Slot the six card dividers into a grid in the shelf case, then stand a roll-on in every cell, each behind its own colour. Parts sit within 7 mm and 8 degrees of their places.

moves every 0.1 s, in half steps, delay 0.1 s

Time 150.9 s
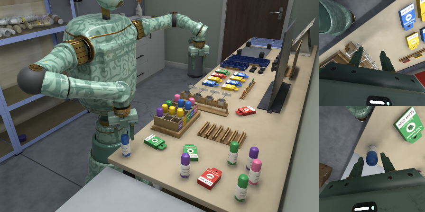C529 R462656463499600500597500524049e401574434 L556630607501600503597498524050e523571670

hold
R498498501500500500476
hold
hold
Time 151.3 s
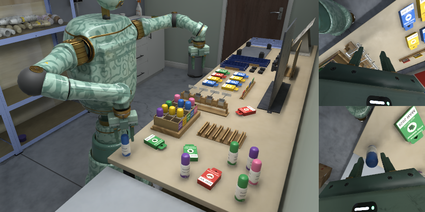C529 R462657463500600500597500524042e401575434 L556630607502600502597498524050e523570670

hold
R500496500
R500478500
R500454500
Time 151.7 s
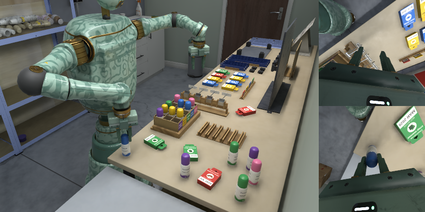C529 R462656463500600500597500524030e401575434 L556630607501600502597498524050e523570670

R498426501
R499406502
R501398504
R505402511
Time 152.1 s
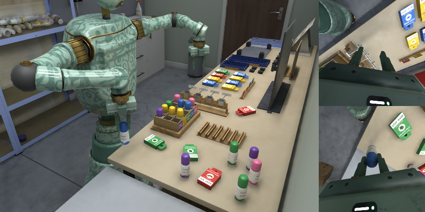C529 R462638463500600500597500524030e397571435 L556630607501600502597498524050e523570670

R521422534
R540444558
R551470575e596456503
R555490583501500502500e610466510
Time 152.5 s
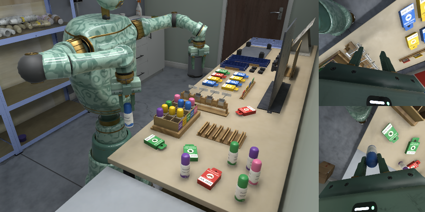C529 R469623473500600500597500524030e404564434 L556630607502600503597498524050e523570670

R558498584e614478517
R558500586
R558500586
R558500586
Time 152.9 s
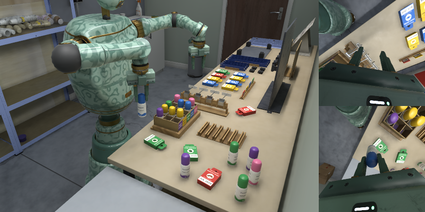C529 R481623491499600500597501524030e429558438 L556630607502600503597498524050e523571670

R558500586
R558500586
R558500586
R558500586499500498500
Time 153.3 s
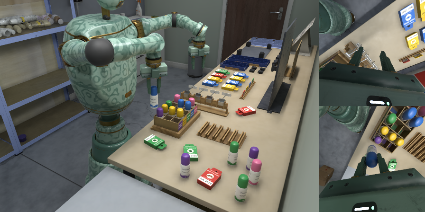C529 R494623510499600500597501524030e452557449 L556630607502600503597498524050e523571670

R560500585
R561500587
R559500588
R557500582
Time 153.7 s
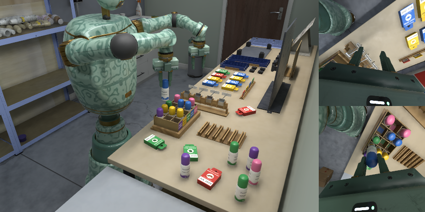C529 R507623529499600499597502524030e469557466 L556630607502600503597498524050e523571670

R547500566
R532500549
R517500526
hold
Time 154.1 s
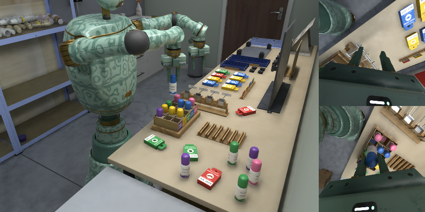C529 R516623543499600499597501524030e478558481 L556630607501600503597498524050e523571670

hold
hold
R498522501502500501500
R500548500504500501500
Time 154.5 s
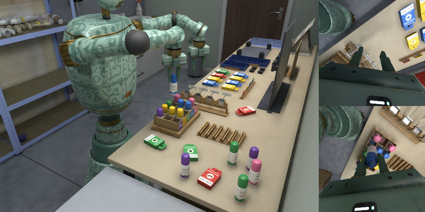C529 R516623543499600500597500524030e479558481 L556630607501600502597498524050e523571670

R499564498
R499568498
R498560501
R498552501
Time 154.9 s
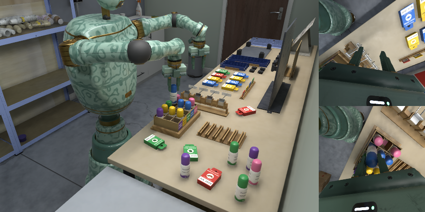C529 R516638543499600502597501524030e480566481 L556630607501600502597498524050e523571670

R500560500
R500568500
R500554500
R500532500
